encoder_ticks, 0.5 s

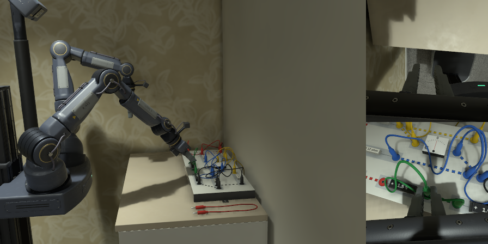R joints -44 66 -23 79 -25 9 36, 622 112 886, 60 22 -77, 35 -94 0, 11. L joints 7 -4 0 109 -21 72 -2, 342 323 1068, 1 0 -100, 0 -100 0, 25. Torso joints 513. Base. Camera 462 -1405 1371, 8 98 -20, 100 -9 -3
1548,2798,1785,2951,1759,2156,2459,11,2132,2007,2051,3287,1812,2872,2031,25,513,0,0,2048

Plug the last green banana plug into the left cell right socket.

1541,2806,1775,2953,1762,2146,2467,0,2132,2007,2051,3287,1812,2872,2030,25,513,0,0,2048
